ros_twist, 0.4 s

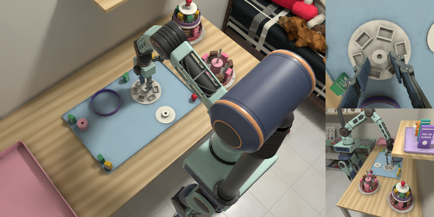R 553 -30 70, 0 0 -100, -100 9 0, 44. Base. Camera -136 499 1374, 36 -34 -87, -66 -75 2

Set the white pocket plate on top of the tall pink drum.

twist: {linear: {x: 0.001, y: -0.001, z: -0.052}, angular: {x: 0.02, y: -0.02, z: 0.00}}
gripper: {position: 0.044}
cmd_vel: {linear: {x: 0.000, y: 0.000}, angular: {z: 0.000}}
